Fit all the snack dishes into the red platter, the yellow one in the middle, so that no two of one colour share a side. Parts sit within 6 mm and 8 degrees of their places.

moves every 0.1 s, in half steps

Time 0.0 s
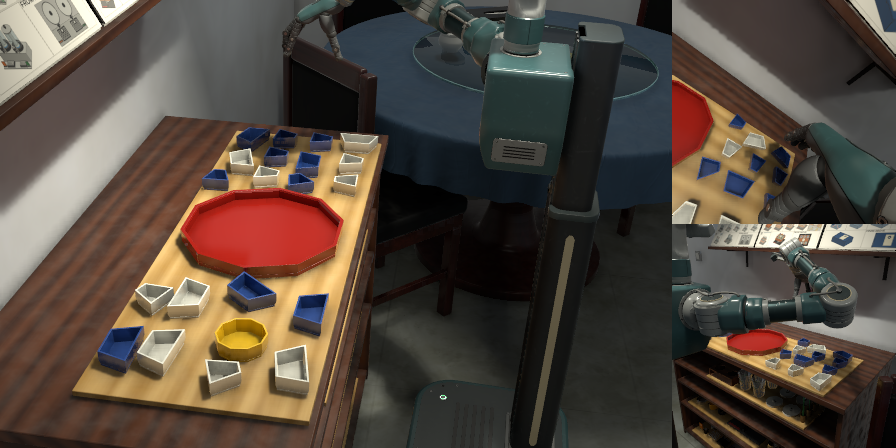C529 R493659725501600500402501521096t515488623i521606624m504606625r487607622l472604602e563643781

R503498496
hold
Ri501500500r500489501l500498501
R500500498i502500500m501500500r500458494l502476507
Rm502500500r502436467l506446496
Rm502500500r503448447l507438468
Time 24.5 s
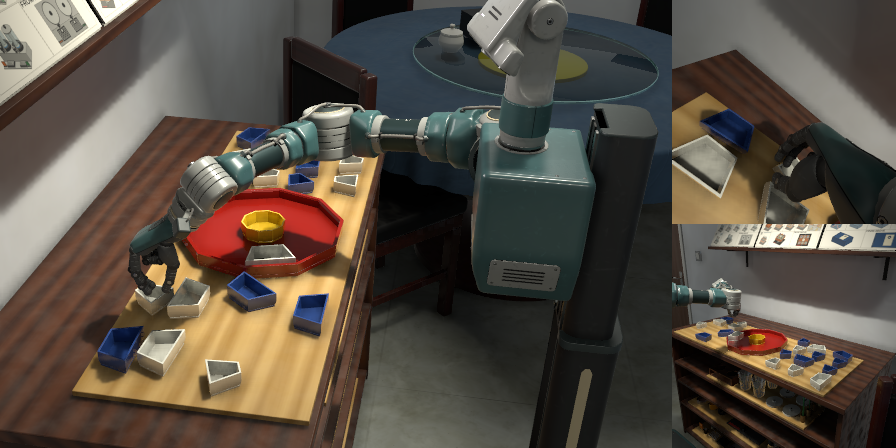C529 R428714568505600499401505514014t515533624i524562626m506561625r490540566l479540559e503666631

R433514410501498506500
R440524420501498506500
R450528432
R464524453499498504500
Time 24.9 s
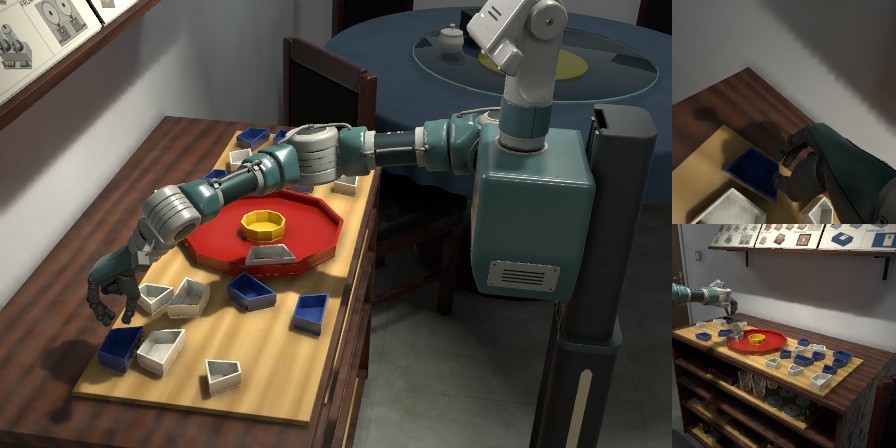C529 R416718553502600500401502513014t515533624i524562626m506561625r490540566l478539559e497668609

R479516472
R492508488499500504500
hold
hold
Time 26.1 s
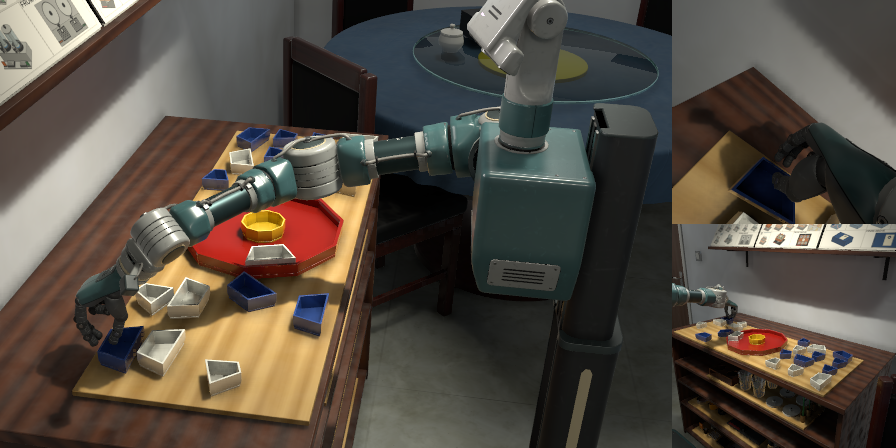C529 R411726549500600500401500513014t515533624i524562626m506561625r490540566l478539559e496670603

R502512498t500504500i500493499m500496500
R502508498t500504500
Rt500504500i500495500m500496500
Rt500504500i500496500m500496500
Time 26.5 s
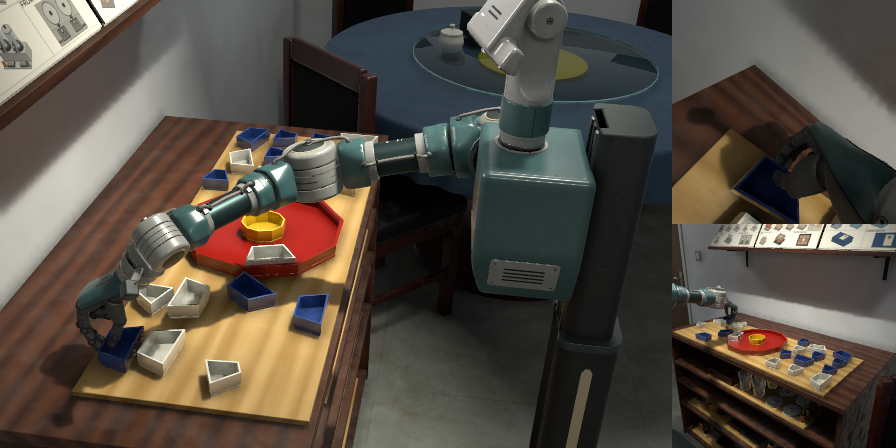C529 R411727549500600500401500513004t515536624i524554625m506556625r490540566l478539559e497671603

Rt500502500i500496500m500496500
Rt500499500i500499500m500496500
Rt500501500
R502498498t501509497i498496498m500498498r500500499
R502488498t502517494i498493497m499496497r500500497l501500497
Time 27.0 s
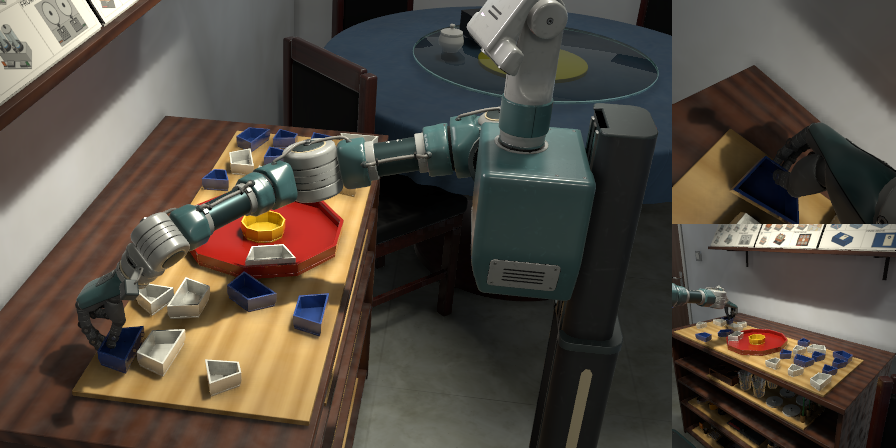C529 R411727549500600500401500513001t515537624i524553625m507553625r490540566l478539559e497671603

R504476499t502522492i497490496m499493496
R506454503t502520492r500500497
R511438508500502500500r500500497l501501497
R526434525500506500500r500500497
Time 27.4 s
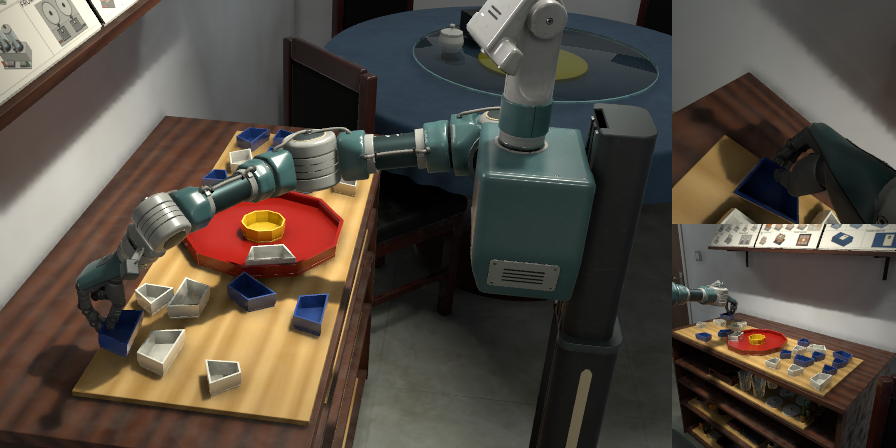C529 R411718550500600500401500513000t515539624i523553625m506553624r490540562l479539556e496667605

R545446543500510498500r500500497
R559466564498514498500t502518493r500500497l500500498e513488582
R570484574498516498500e522492592
R575496579501518496500r500501497l500500498
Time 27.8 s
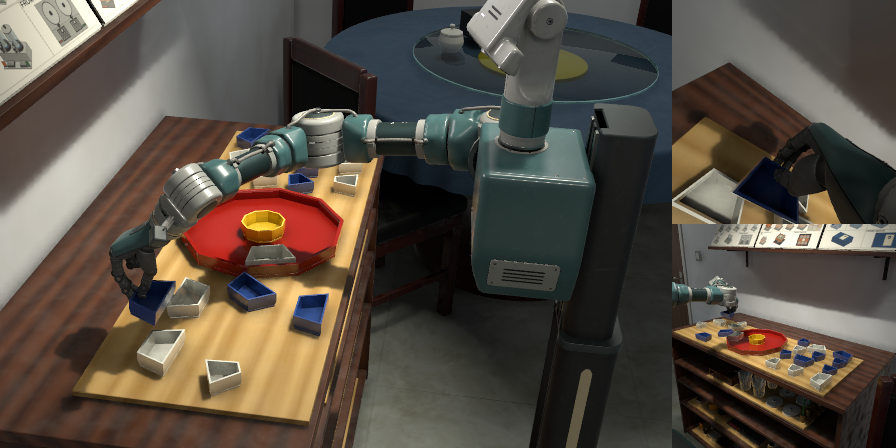C529 R425711564500600500403500524000t515539624i523553625m506553624r491540559l479540553e499664622

R575500579501518496500
R575502577499518496500
R575502577499518496500r499501499l500501499
R575500579499518496500e547502576
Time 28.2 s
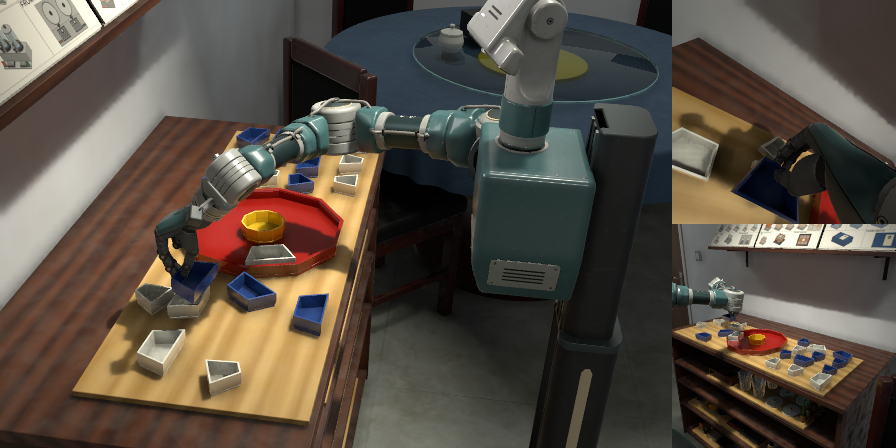C529 R440711581502600499407502537000t515539624i523553625m506553624r490541557l479540552e508666640

R575500579501518496500e550496572
R575500577501518496500r500502499l500501499e554500569
R575502577499518496500e559502566
R575502579499518496500e565496567
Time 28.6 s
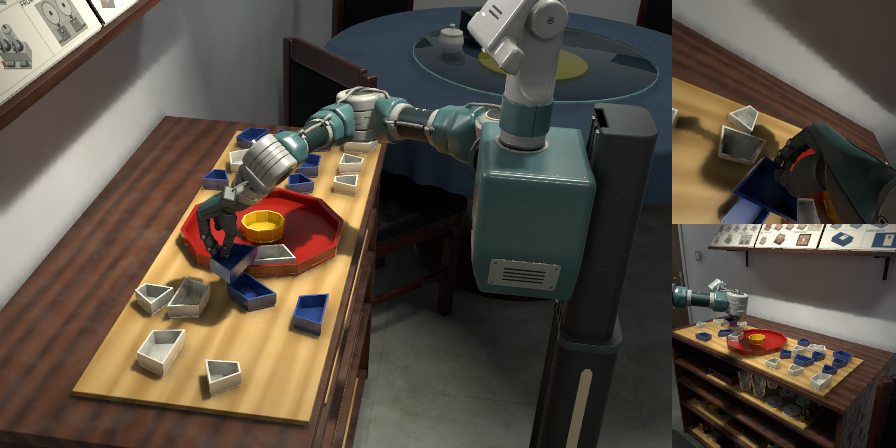C529 R456711598503600498413504549000t515539624i523553625m506553624r490543556l478542551e519666656

R575500579499518496500
R575500577499518496500
R575500577499518496500
R575504577501518496500
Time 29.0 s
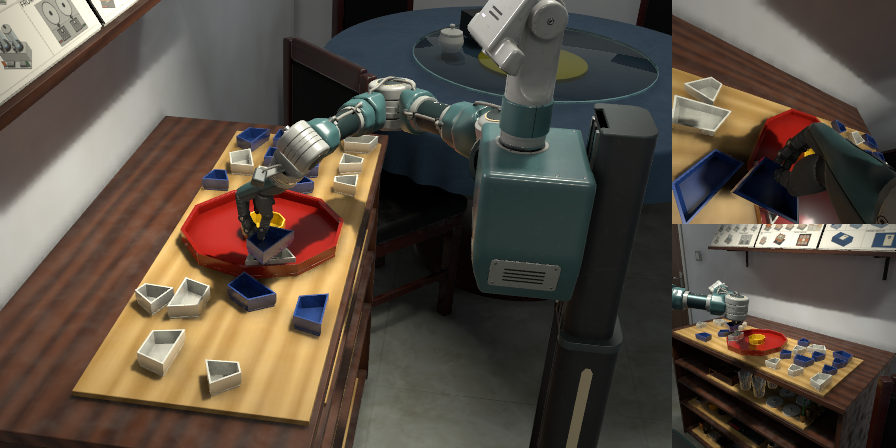C529 R472711615505600496420506560000t515539624i523553625m506553624r490543556l478542551e535665669

R573506577500518498500
R566512569498516498500
R556514557498514498500e578484531
R541512540500510498500
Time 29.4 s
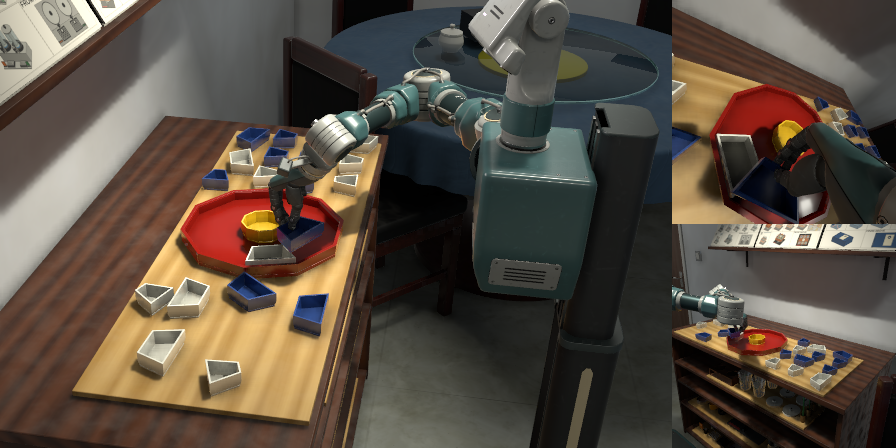C529 R485713629505600495427508568000t515539624i523553625m506553624r490543556l478542551e554663678

R524506523500506498500
R513504508
hold
hold
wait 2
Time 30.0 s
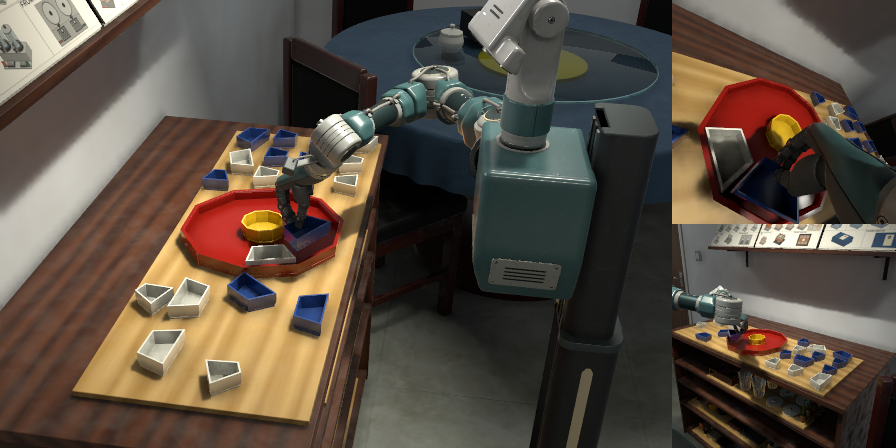C529 R488714632506600494429508570000t515539624i523553625m506553624r490543556l478542551e558662679

R505506497496506499500
R505514495492510499500
R505518495
R503516496
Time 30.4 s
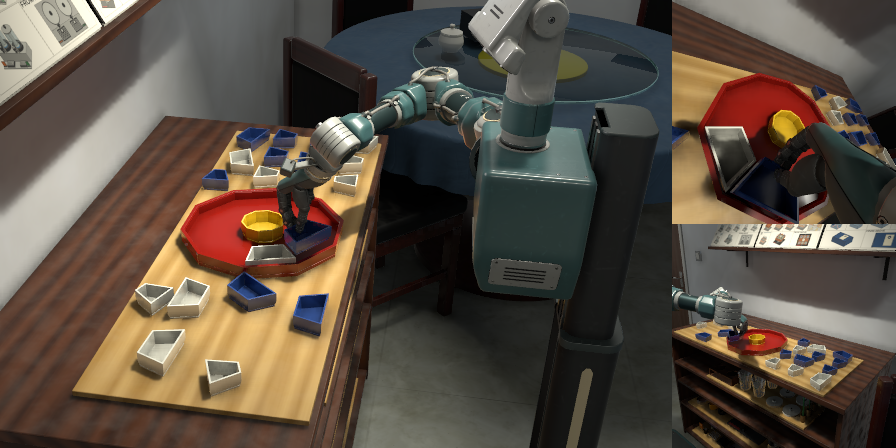C529 R488717631506599491432511572000t515539624i523553625m506553624r490543556l478542551e558663679

R502518498
R502520498
R501520496
R501518496500502500500
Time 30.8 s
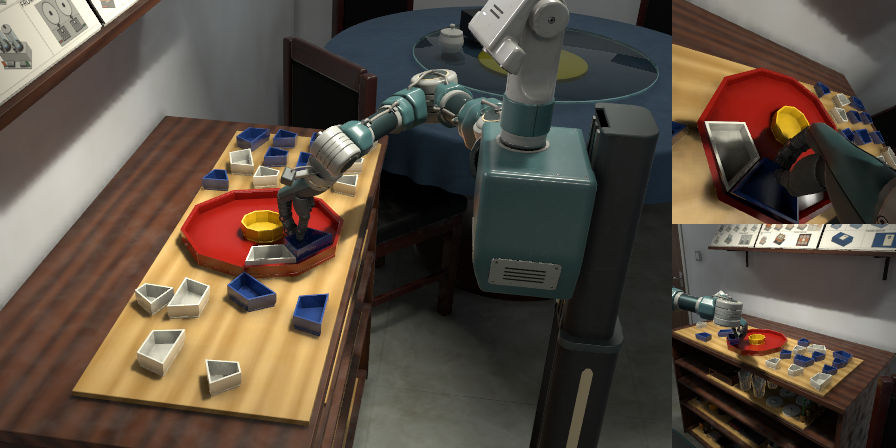C529 R488721631507599491432511572000t515539624i523553625m506553624r490543556l478542551e558664679

R501516496
R501510496
R501506496t501518493m499492496
hold
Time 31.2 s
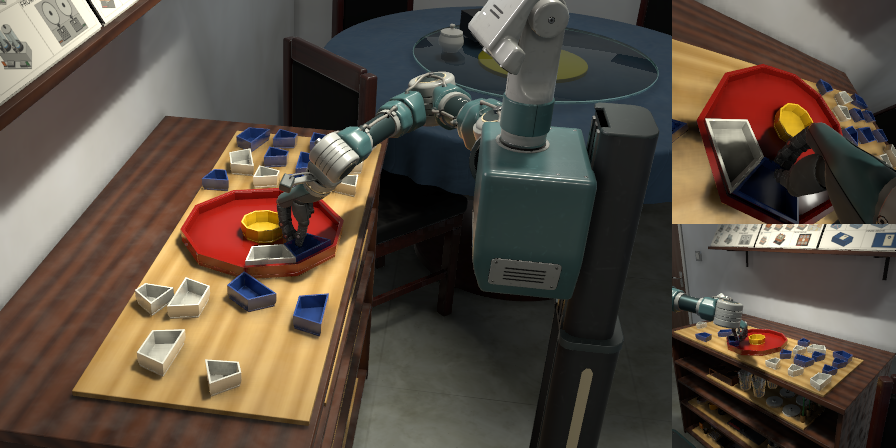C529 R488724631506599491432511573000t515539624i523553625m506553624r490543556l478542551e558665678

R503500496
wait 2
Rt501509497i499495498m500496498
R502498498t501500500i500499500m500499500
R502496498t500499500i500501500m500501500
R502494498t500499500i500502500m500502500
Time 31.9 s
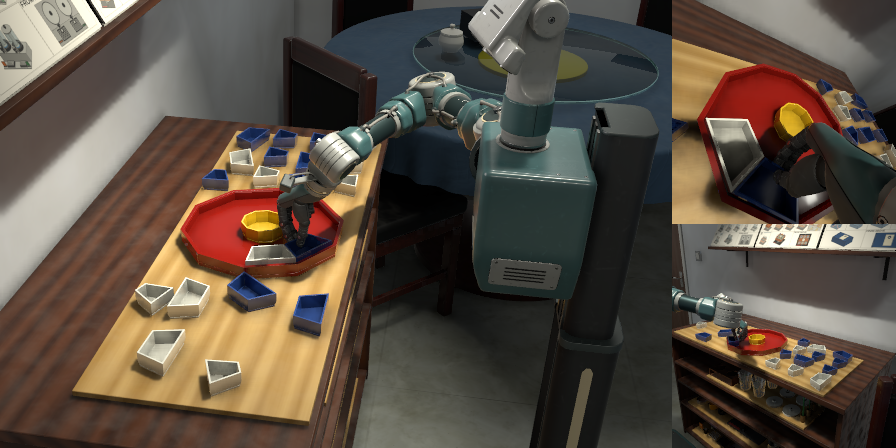C529 R488724631507599491432511573002t514537625i523554626m505554625r490543556l478542551e558665678

R501488496t500499500i500503500m500503500
R499478496t500498500i500503500m500503500
R494462489t500496500i500506500m500505500r500498504l500499503
R486452475500496500500r500499503
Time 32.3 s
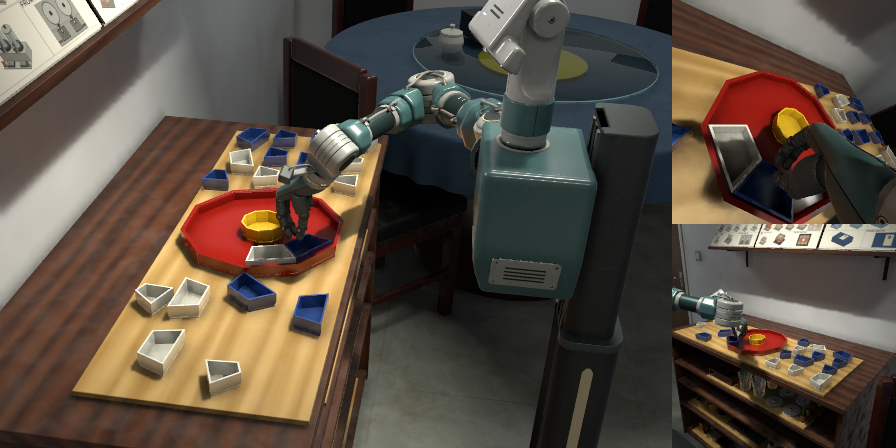C529 R488719630506599491432511573007t514535624i523557625m505558625r490543556l478542551e557664678

R470458454502490500500m501503501r500498507l501498506
R456470433504486503500t501499500m501502501r500500504l500499503e426504472
R446484419504484503500r500500504e414506461
R443494414502484502500r500500502l500500502e412510451
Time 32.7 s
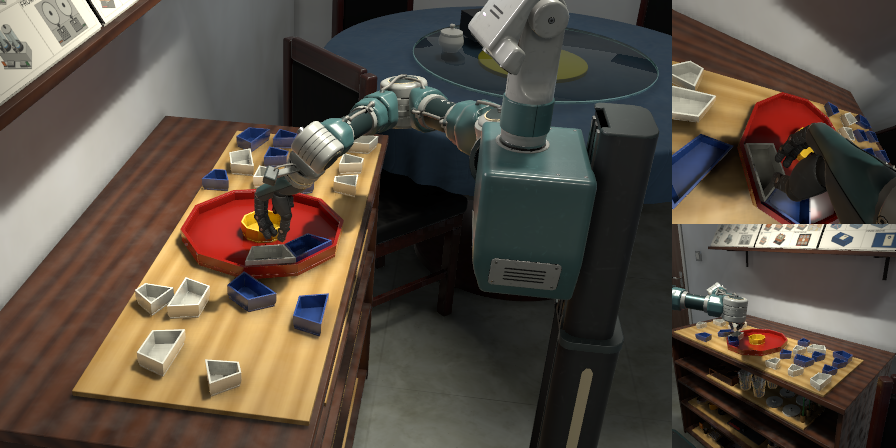C529 R477713615506600493425509565013t515533624i523561625m506561625r490541563l478540556e542665672

R441500414502484502500r500500502e416510448
R441500414504482503500r500500502
R443498414504482503500r500500502l500500502
R443498412502482502500r500499501
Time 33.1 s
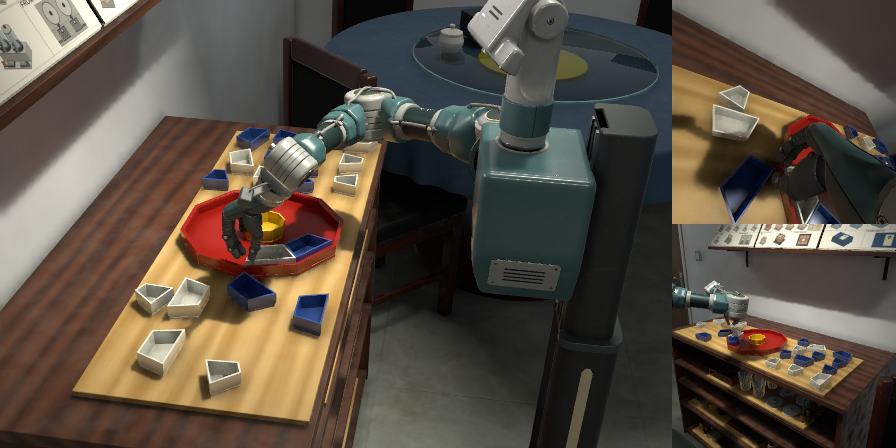C529 R464713597506600496417507555013t515533624i523561625m506561626r490541565l478540559e524667660

R443498412501482504500r500499501
R443498414501482504500l501499501e443498434
R443498414501484504500e447494433
R441498414501484504500e450498428
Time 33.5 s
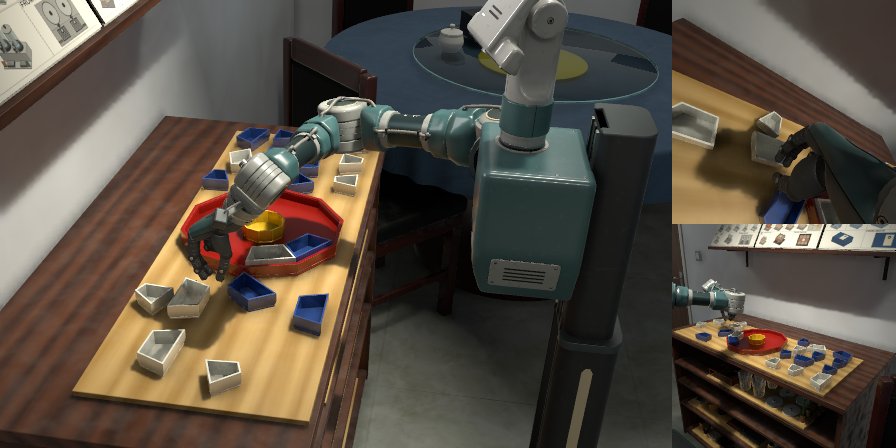C529 R453713581505600497411505545013t515533624i523561625m506561626r490540566l479539560e511667645

R443500414501482504500e456498429
R443500414501482504500
R443506414501482504500
R443514414501484504500
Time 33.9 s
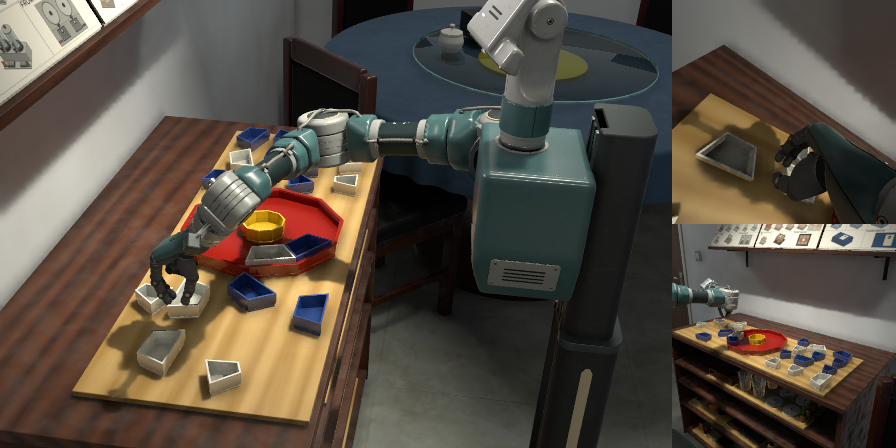C529 R438714560503600499405503532013t515533624i523561625m506561626r490540566l479539560e502667628

R449524423501484504500
R457528435501486504500
R470524454499490504500e490504455
R481516470
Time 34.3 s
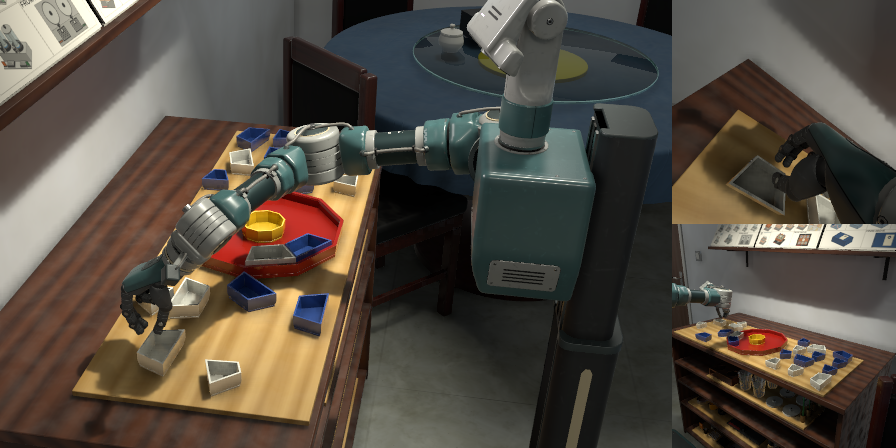C529 R429719548501600500403501523013t515533624i523561625m506561626r490540566l479539560e498668614

R492506488500498502500
hold
hold
R502500498
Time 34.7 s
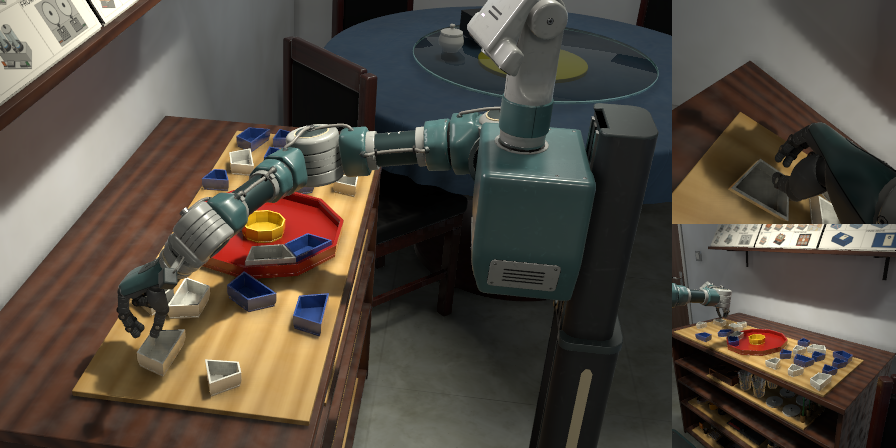C529 R429720547500600500403500523013t515533624i523561625m506561626r490540566l479539560e497668613

hold
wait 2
R500504500
R498510502
R498518502500500502500
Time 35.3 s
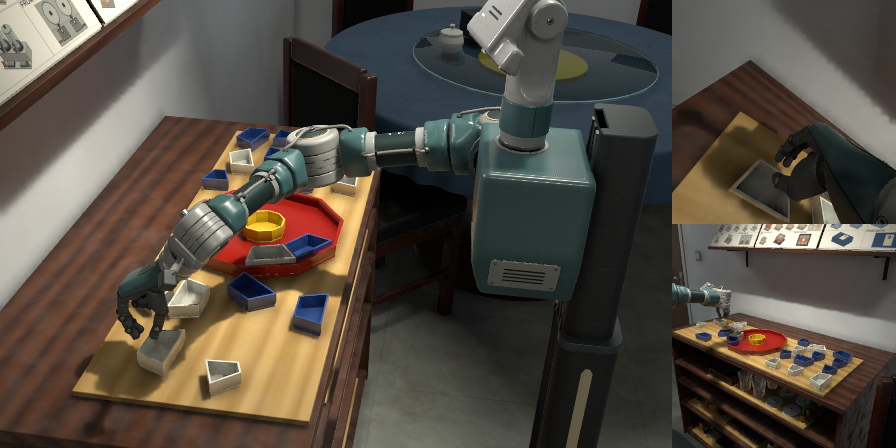C529 R428721547500600500403500523013t515533624i523561625m506561626r490540566l479539560e498669613

R500522500
R502522500
R502518498t500503500i501497500m500497500
R500514498t500505500i501495500m500495500
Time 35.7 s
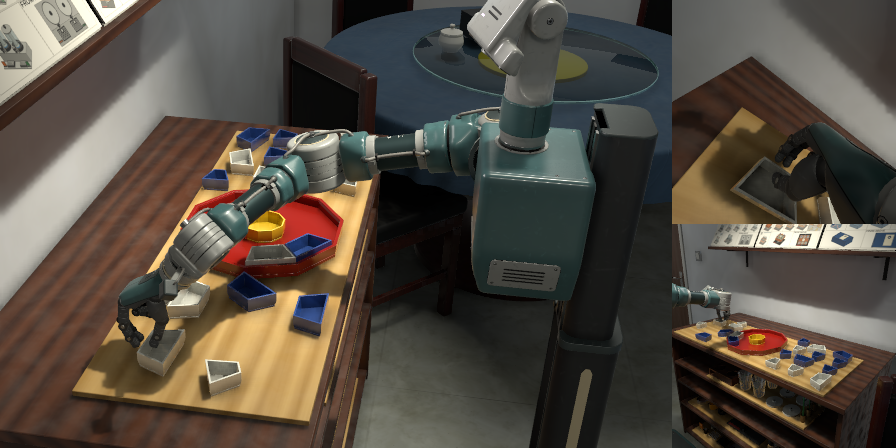C529 R428726548500600500403500523013t515533624i523560625m506561626r490540566l479539560e498672613

R500508498t500505500i500495500m500494500
Rt500505500i500494500m500494500
Rt500505500i500494500m500494500
Rt500501500i500497500m500499500
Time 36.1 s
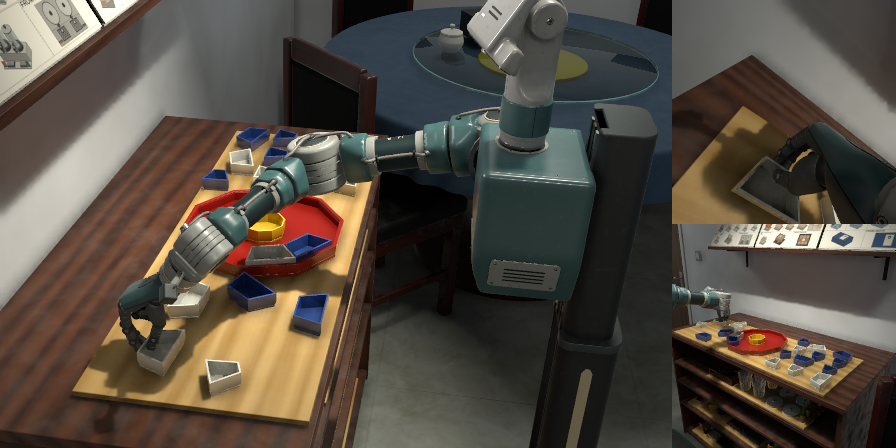C529 R428727548500600500403500523001t515538625i524554626m506554626r490540566l479539560e498672612

Rt501508497i499497498m500497497r500500499l500501499
Rt502515493i498494496m499494495r500500497l500500497
R502498498t502520492i497491496m499491495l501500497
R502488498r500500497l501500497
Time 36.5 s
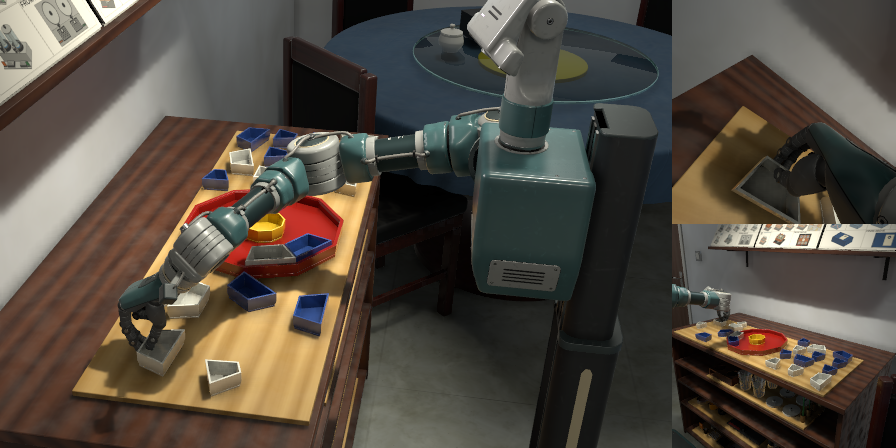C529 R428727548500600500403500523000t515540624i524554625m506554625r490540564l479539557e498672612

R502474498r500500497l501501497
R504454503i498491496r500500497
R508438510r500500497l500500498
R523438529r500500497l500500498e503468539
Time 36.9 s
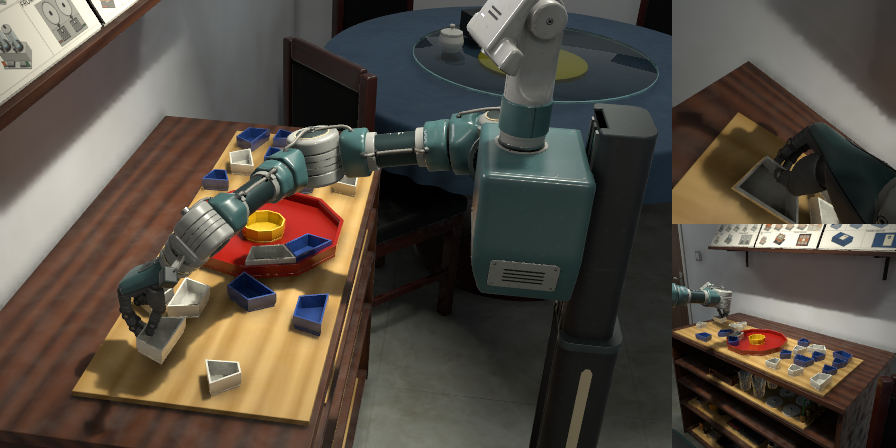C529 R428718549499600500403499523000t515540624i523554625m506553625r490540560l479540554e498669614

R537446552500498498500
R551466575
R561484587499498496500r500501498l500501498
R566496592499498496500e546500600
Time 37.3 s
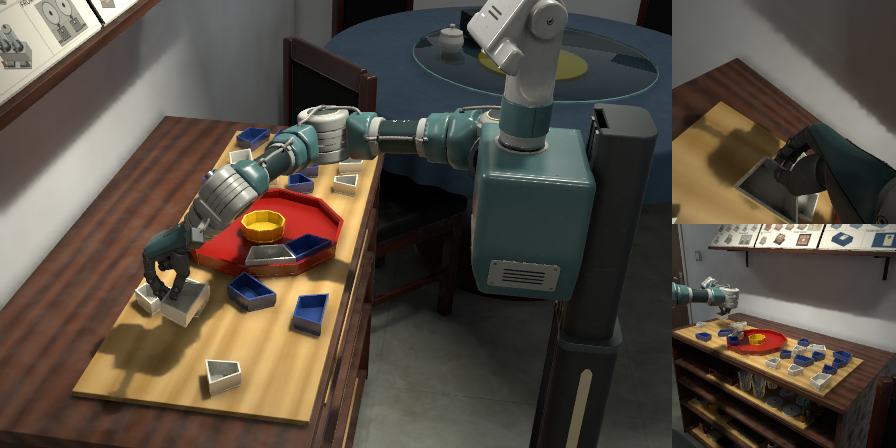C529 R438710563500600499402501522000t515540624i523554625m506553625r491540558l479540553e503665632

R566500592501498496500e553496597
R564500591501498496500r499501499l500501499e560498593
R564500591501498496500e569502590
R564500591501496496500e575496587
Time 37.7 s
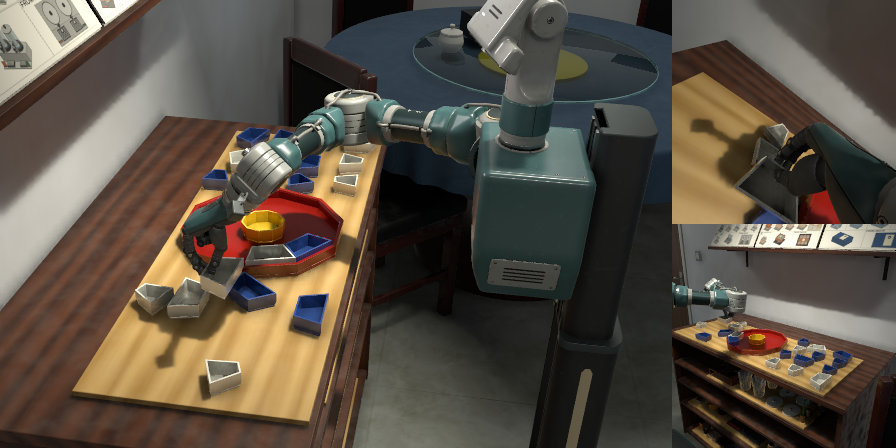C529 R452710583502600499402502520000t515540624i523554625m506553625r490541556l478541551e516665652

R565502589r500502499e582494583
R565500589500498498500e589488578
R565500589499498496500
R565498589
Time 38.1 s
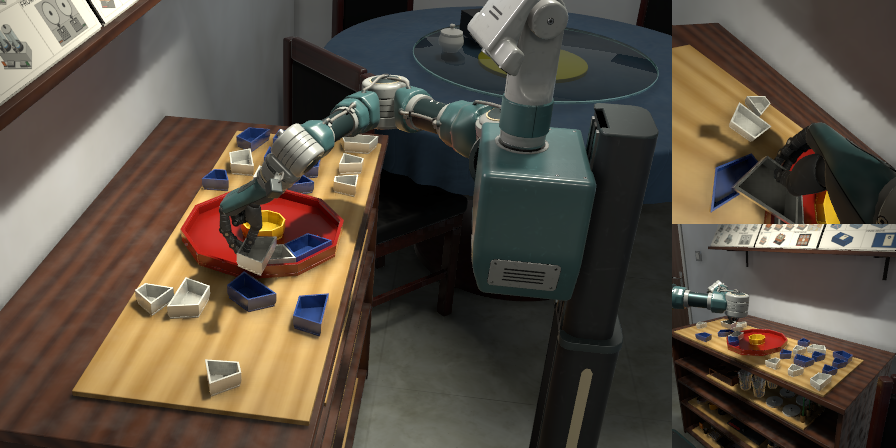C529 R466710603504600499402504518000t515540624i523554625m506553625r490543556l478542551e535663669

R562498591501498496500
R562500591
R565500589501498496500
R565502589
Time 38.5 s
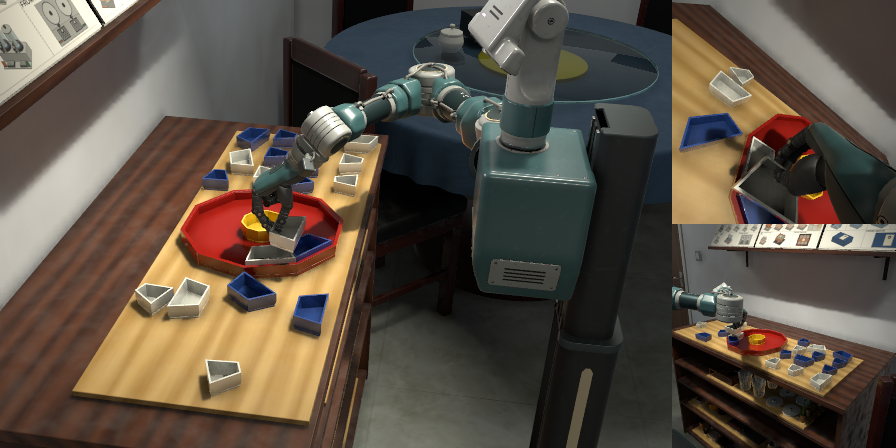C529 R479711623506600499402506517000t515540624i523554625m506553625r490543556l478542551e559660679

R563504589500496498500
R558510580t501518492m500493496
R548514568498498498500
R534514547
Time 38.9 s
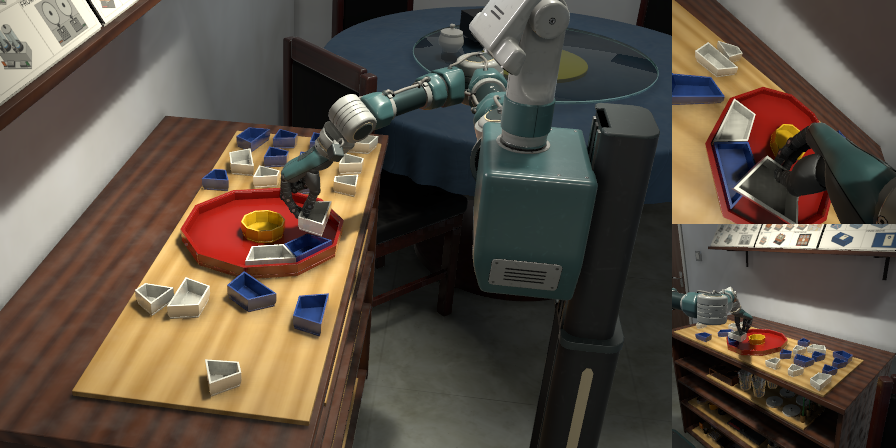C529 R492713641507600498401507515000t515540624i523554625m506553624r490543556l478542551e583655682

R521508528500500498500
R510504512
R504500503
hold
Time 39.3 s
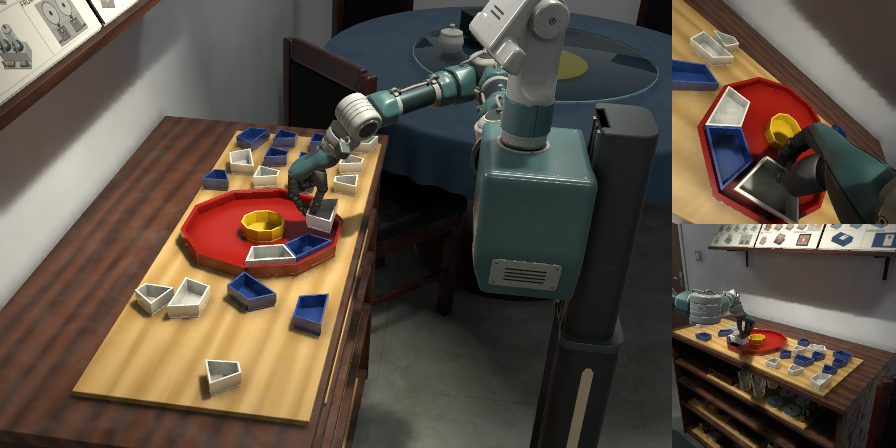C529 R494714645508600498401508515000t515540624i523554625m506553624r490543556l478542551e587653682

hold
hold
R503506494498498498500
R504512491499496496500
R503516493
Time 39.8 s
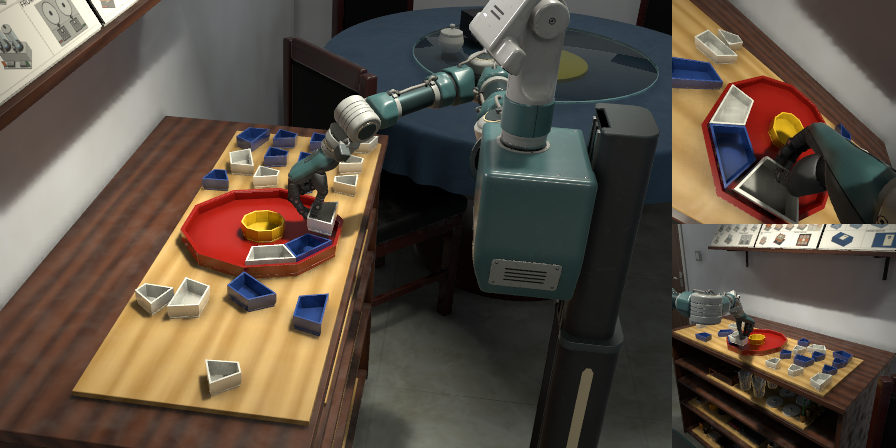C529 R495715644509600498401510513000t515540624i523554625m506553624r490543556l478542551e587654682

R501518496
R502520498
R502520498
R503520496
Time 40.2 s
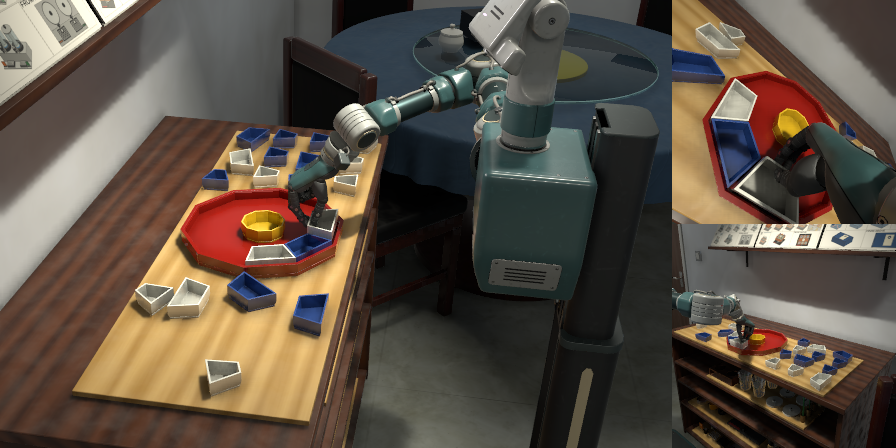C529 R495720644510599498401510513000t515540624i523554625m506553624r490543556l478542551e586654682

R501518496
R503514496498502500500
R503510494
R503506494
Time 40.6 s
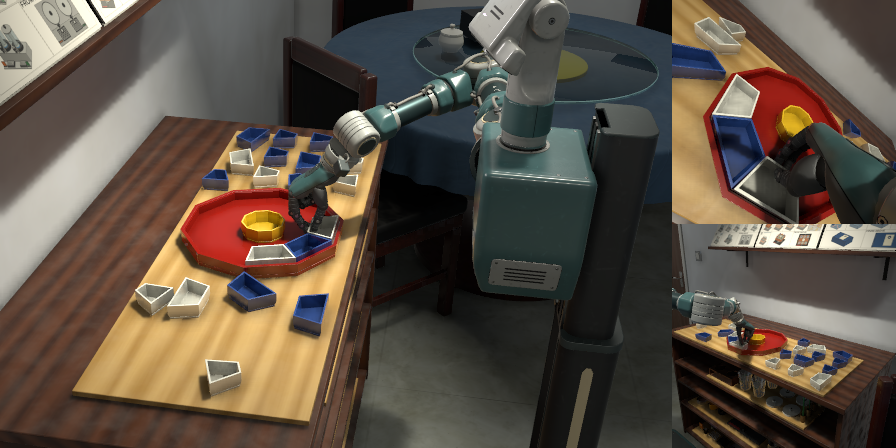C529 R495724644510599497401510514000t515540624i523554625m506553624r490543556l478542551e585655682

hold
hold
hold
Rt500509497i499496498m500497499
Rt500501500i500499500m500499500
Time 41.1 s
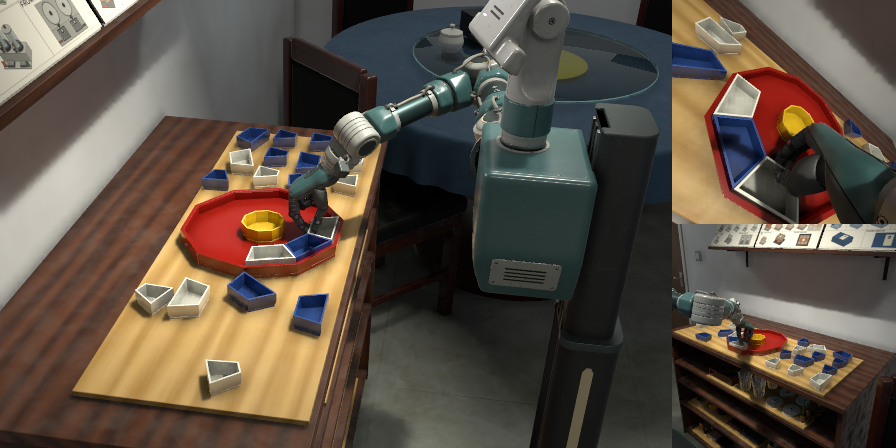C529 R495724643510599497401510514000t515540624i523554625m506553624r490543556l478542551e585655682

R500496498t500499500i500501500m500501500
R500494498t500499500i500502500m500502500
R502488498t500499500i500502500m500503500
R502478498t500498500i500503500m500503500
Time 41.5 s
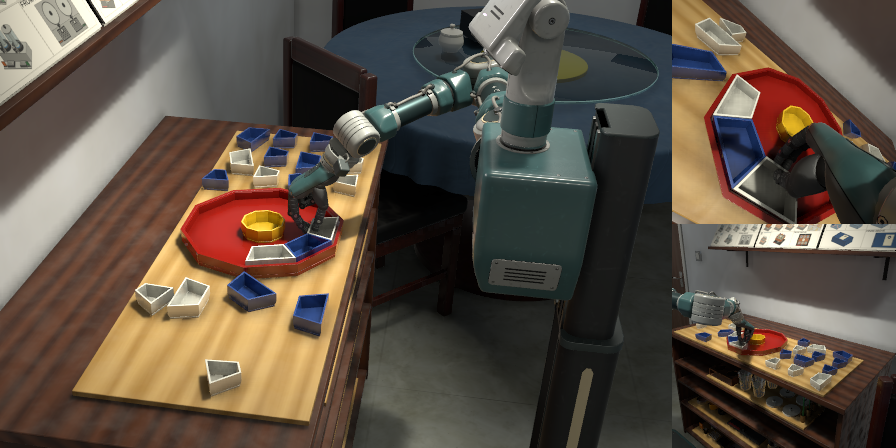C529 R495723644510599497402510514003t515537624i523556625m506556625r490543556l478542551e585655682

R499462508502498500500t500496500i500504500m500505500r500498504l500499503
R496452524t500496500i500504500r500499504
R490460553502496502500r500498507l501498506
R484474576501494504500t500498500i501502500r500500504l500499504
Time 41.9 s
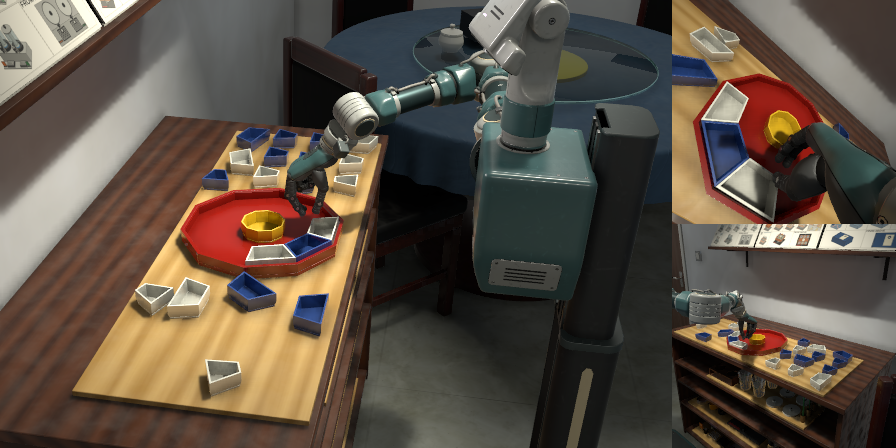C529 R494715647510600498401510513011t515534624i523560625m506560625r490542559l478540553e588653682

R479486592501492506500r500500504l500500502
R478494598501490506500r500500502l500500502
R477498601501490506500r500500502
R479500602503492507500m500501500
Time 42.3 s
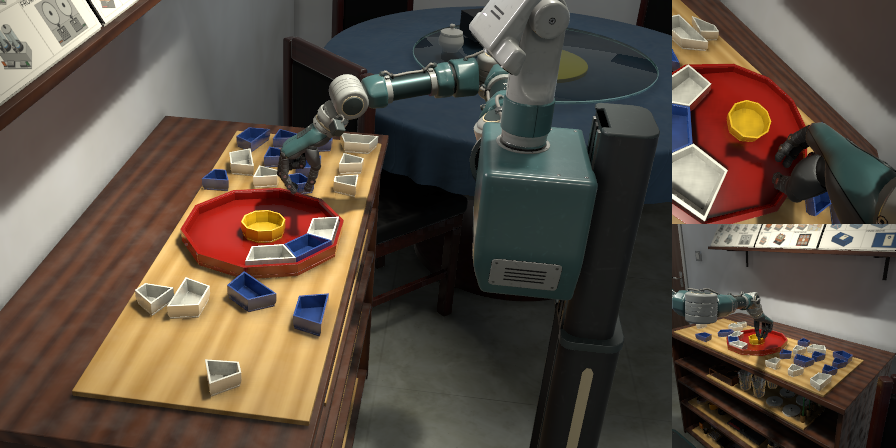C529 R489713671505600499400506505013t515533624i524561625m506561625r490541564l478539558e591652681

R479506600503492507500r500499501l500500502
R478514598503492505500r500499501
R480522588501492504500l501500501
R484528574501492504500r500500501
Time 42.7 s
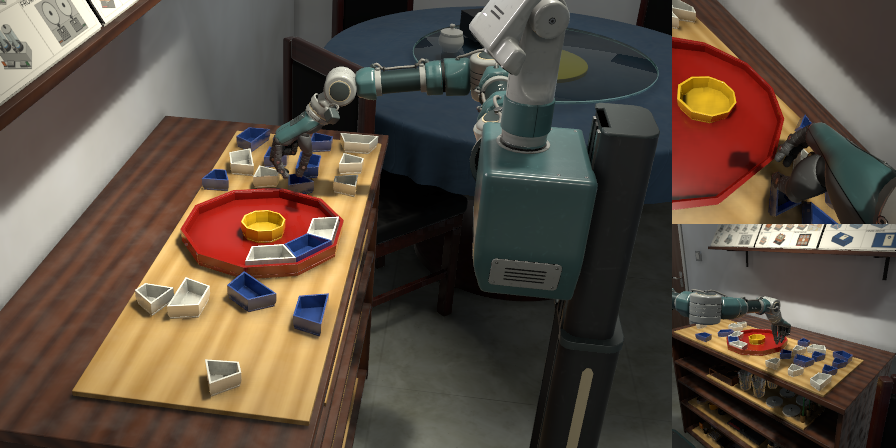C529 R484716692502600500400502500014t515533624i524561625m506562625r490540565l478539559e587654682

R490522553
R494512531502498502500
R498504512
R500500502502500502500
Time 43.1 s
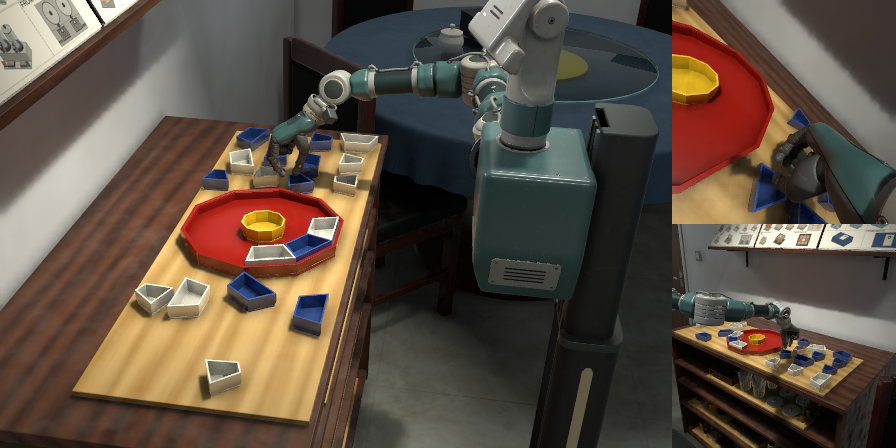C529 R482720700500600500400500497014t515533624i524561625m506562625r490540566l479539559e583655682

hold
R503498496
hold
hold
hold
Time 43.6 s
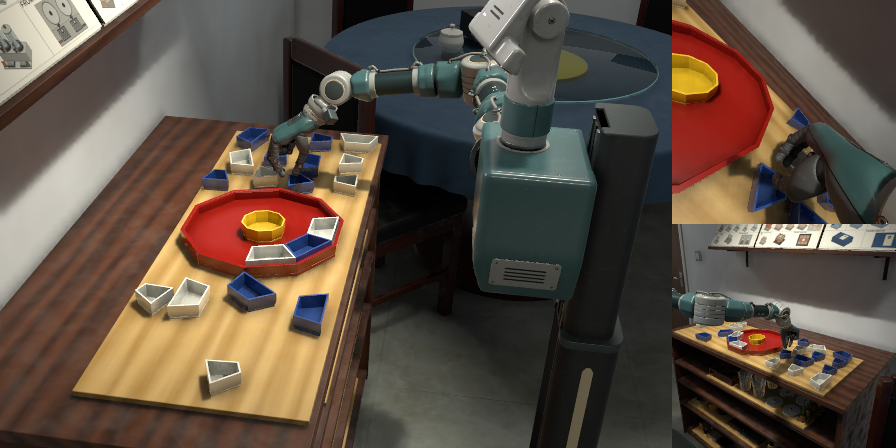C529 R482720700500600500400500497014t515533624i524561625m506562625r490540566l479539559e584655682

R502502498
R502508498
R504516499500498498500
R504520499
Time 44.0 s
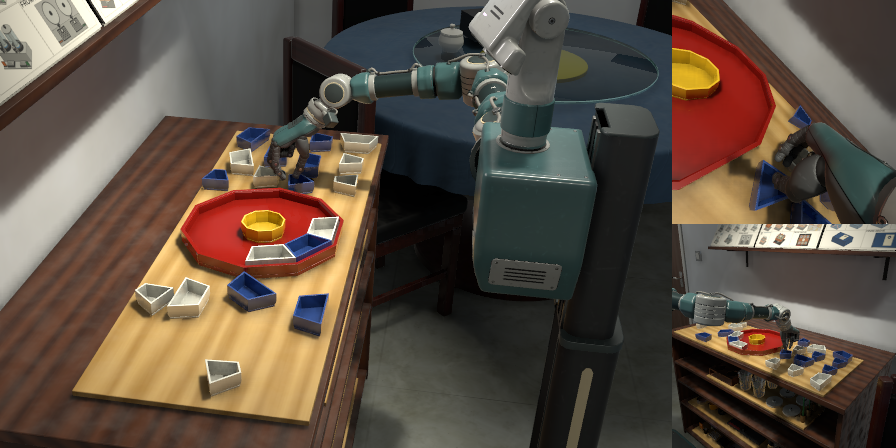C529 R482723701500600500400500496014t515533624i524561625m506562625r490540566l479539559e583656682

R502520498
R501518496t500502500i500498500m500498500
R501512496t500504500i500496500m500496500
R500506498i500496500
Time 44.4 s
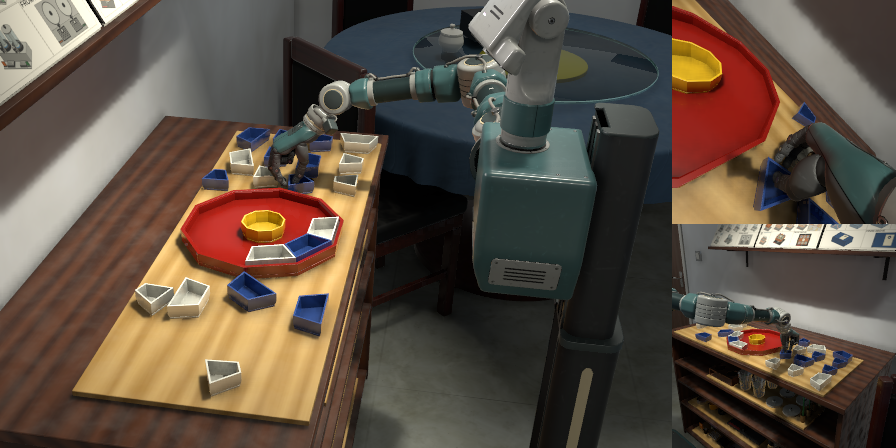C529 R482726701501600500400501496009t515535624i524559625m506559625r490540566l479539559e582656682

R502502498t500504500i500495500m500496500
Rt500504500i500495500m500496500
Rt500504500i500495500m500496500
Rt500504500i500495500m500495500
